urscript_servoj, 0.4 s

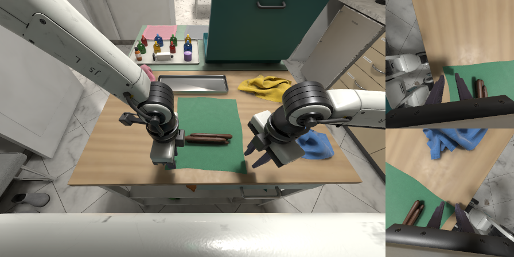R joints 85 55 -96 134 -101 85 148, 329 -195 873, 4 0 -100, -93 -37 -4, 34. L joints 131 2 -141 122 -63 34 173, 328 65 865, 1 0 -100, 100 -5 1, 33. Torso joints 353. Base. Head 0 55. Camera 142 0 1310, 57 0 -82, 0 -100 0
servoj([1.4914, 0.9635, -1.6687, 2.3376, -1.7583, 1.4788, 2.5809]) # right
rq_move(187) # right
servoj([2.2846, 0.0287, -2.4561, 2.1241, -1.1046, 0.5876, 3.0175]) # left
rq_move(188) # left
set_torso([0.353])
set_base([0.000, 0.000, 0.0000])
set_head([-0.0013, 0.9615])

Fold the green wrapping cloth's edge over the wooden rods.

servoj([1.4653, 0.9079, -1.7044, 2.3525, -1.8171, 1.4563, 2.9153]) # right
servoj([2.3299, -0.0685, -2.5285, 2.1454, -1.0633, 0.4626, 3.0169]) # left
set_base([0.000, 0.000, 0.0001])
